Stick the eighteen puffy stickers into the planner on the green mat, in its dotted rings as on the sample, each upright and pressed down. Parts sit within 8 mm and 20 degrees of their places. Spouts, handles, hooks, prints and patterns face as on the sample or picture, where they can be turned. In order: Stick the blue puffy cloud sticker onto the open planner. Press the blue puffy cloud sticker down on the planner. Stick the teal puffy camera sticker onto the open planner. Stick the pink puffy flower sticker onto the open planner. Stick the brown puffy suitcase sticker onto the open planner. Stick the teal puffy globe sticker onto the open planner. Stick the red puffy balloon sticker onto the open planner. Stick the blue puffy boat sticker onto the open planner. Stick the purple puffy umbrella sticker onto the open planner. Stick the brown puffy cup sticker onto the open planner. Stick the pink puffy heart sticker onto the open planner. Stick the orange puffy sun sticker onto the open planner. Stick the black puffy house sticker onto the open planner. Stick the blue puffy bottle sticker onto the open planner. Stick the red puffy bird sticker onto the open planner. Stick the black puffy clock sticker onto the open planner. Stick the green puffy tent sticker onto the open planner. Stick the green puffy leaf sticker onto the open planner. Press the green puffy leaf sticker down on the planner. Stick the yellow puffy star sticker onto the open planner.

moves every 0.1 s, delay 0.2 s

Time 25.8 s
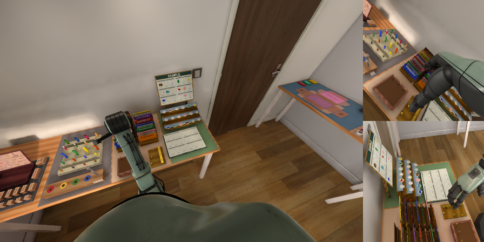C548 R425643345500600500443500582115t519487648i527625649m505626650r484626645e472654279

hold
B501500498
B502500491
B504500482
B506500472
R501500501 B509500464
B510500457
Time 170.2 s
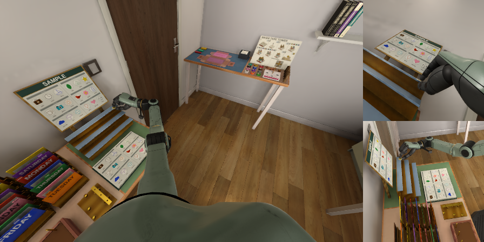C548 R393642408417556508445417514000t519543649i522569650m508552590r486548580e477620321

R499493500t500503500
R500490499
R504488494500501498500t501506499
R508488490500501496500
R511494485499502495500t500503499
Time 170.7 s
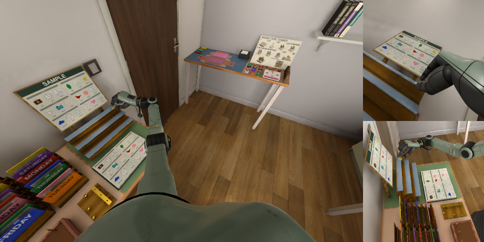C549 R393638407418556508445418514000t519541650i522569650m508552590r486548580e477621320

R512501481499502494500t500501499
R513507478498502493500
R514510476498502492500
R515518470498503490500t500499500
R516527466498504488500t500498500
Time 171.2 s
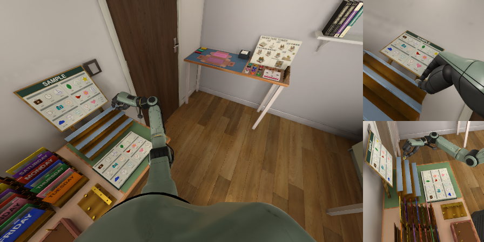C548 R399637399425565510437424518000t520546648i522569650m508552590r486548580e480635310

R515531466498504488500
R514533469497503487500
R512535471497503487500t500499501
R510533476498503489500
R507528482498503491500
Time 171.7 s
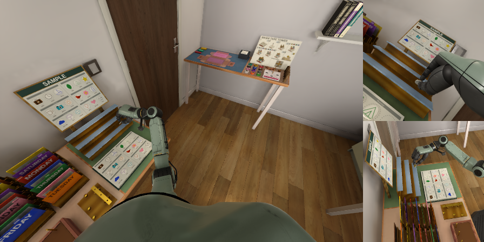C548 R408652382442580512424441526000t520544648i522569650m508552590r486548580e484650292

R505519488499502493500
R502509495
hold
hold
hold
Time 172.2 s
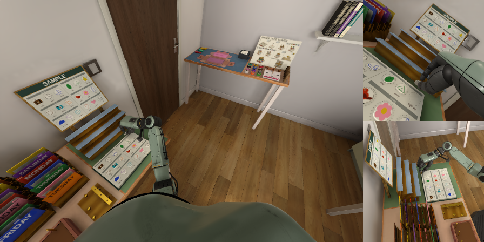C548 R412665373455588513417453531000t519543649i522569650m508552590r486548580e485656282

hold
R507504499498500493500
R513508498496500487500
R514508499496500485500
R512507499496500484500
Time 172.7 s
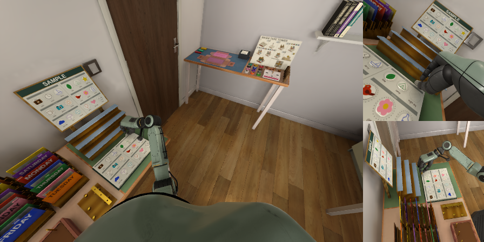C548 R415666373461591511414459532000t519543649i522569650m508552590r486548580e485655283

R510505499495500483500
R508504498495500483500
R505504500496500484500
R501504500496500486500
R500504500498500492500t499499500
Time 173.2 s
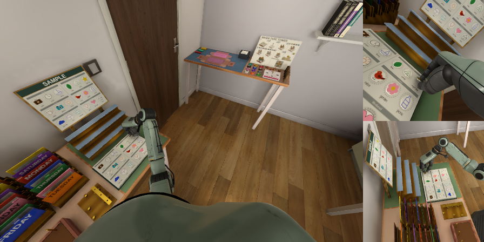C548 R422670372490599503407489534000t520544649i522569650m508552590r486548580e481652289

hold
hold
hold
hold
hold
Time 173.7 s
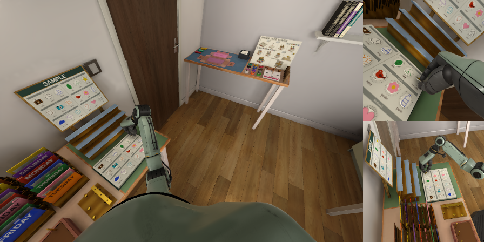C548 R422670372499600501406499534000t519543649i521569650m508552590r486548580e478649292

hold
R502505499499500498500t500497499i499503499
R504505499499500497500t500493499i499508499
R504505499499500497500t500492499i499508499
R504503499499500497500t500495501i499507500
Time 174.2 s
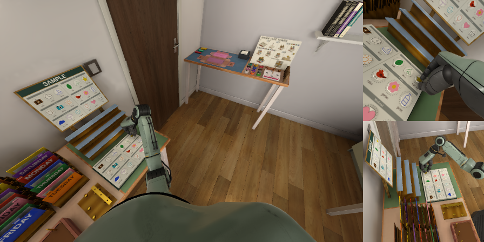C548 R422670372500600500406500534001t519542648i521572650m508552590r486548580e478649293

R505500499
R505498498t501501501
R505498497t501501500
R505498497i500499501
R503502498i500497501
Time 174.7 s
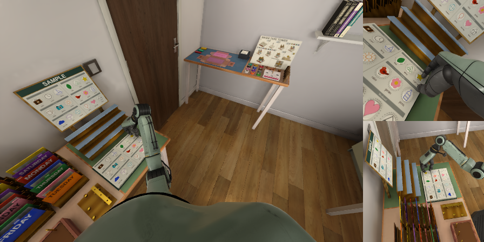C549 R425669370503600499406504534011t519536649i520579650m508552590r486548580e478649292

R501505499i500497500
R500506500
R500507500
R501507499i500498500
R501507499
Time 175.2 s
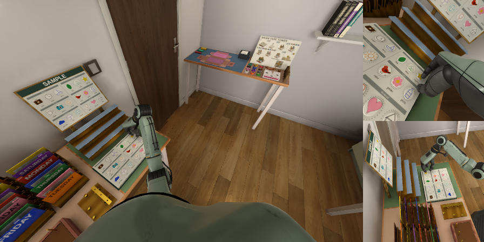C548 R426670370503600500406503534009t519536649i521577650m508552590r486548580e478649292

hold
hold
R501501499499500501500t500498500i500501500
R501493499500500504500t500494500i500505500
R500480501502500507500t500491500i499509500
R498468502503500511500t500490500i499511500
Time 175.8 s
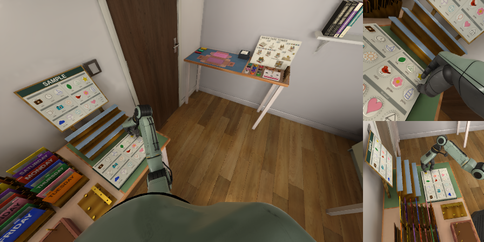C548 R426669370501600499406501534010t519536649i521577650m508552590r486548580e479650291

R495463504504500513500t500491500i499510500
R494461505504501514500t500494500
R494461505503501514500
R495464504503500514500
R497471502503500511500
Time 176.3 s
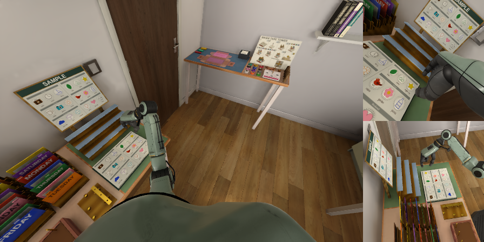C548 R423653371481598506408480534029t519523649i520590650m508552590r486548580e482649293

R499480501502500508500
R499490500501500504500
hold
R500500500
hold
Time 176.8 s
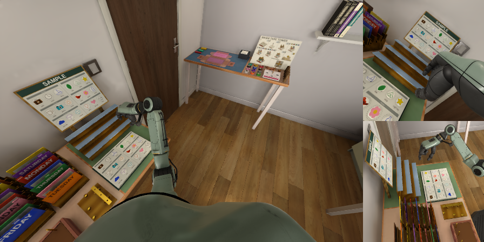C548 R421639373464593510413463533031t519522649i520591650m508552590r486548580e484648295

hold
hold
hold
hold
hold
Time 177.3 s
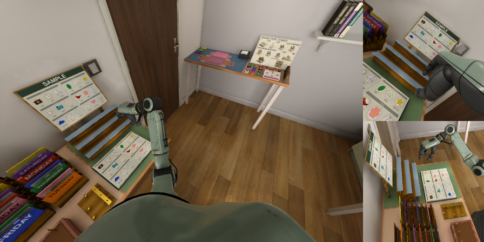C548 R421639373464593510413463533031t519522649i520591650m508552590r486548580e484648295

hold
hold
hold
hold
hold
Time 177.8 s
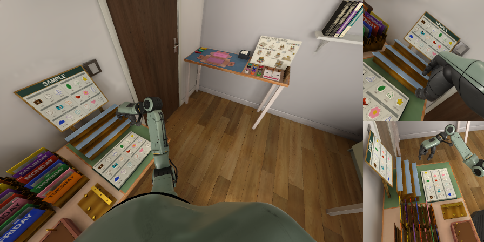C548 R421639373464593510413463533031t519522649i520591650m508552590r486548580e484648295

done
